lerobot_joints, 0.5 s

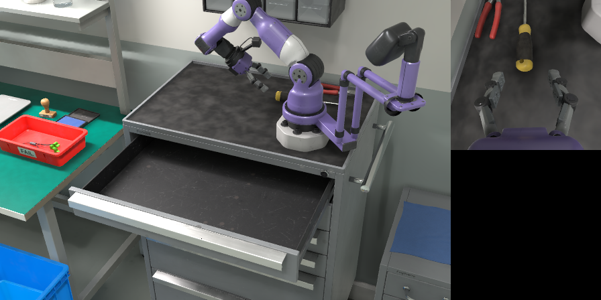R joints 55 46 94 78 69 -87, 10 -233 177, -68 34 -65, 54 83 -12, 62. Camera 638 1170 963, -27 -78 -56, -94 35 -4
{"j1.pos": 55.1, "j2.pos": 46.2, "j3.pos": 94.1, "j4.pos": 77.9, "j5.pos": 68.5, "j6.pos": -87.3, "grip.pos": 75}

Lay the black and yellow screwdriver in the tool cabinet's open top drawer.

{"j1.pos": 56.1, "j2.pos": 45.1, "j3.pos": 96.8, "j4.pos": 74.6, "j5.pos": 67.0, "j6.pos": -84.4, "grip.pos": 75}
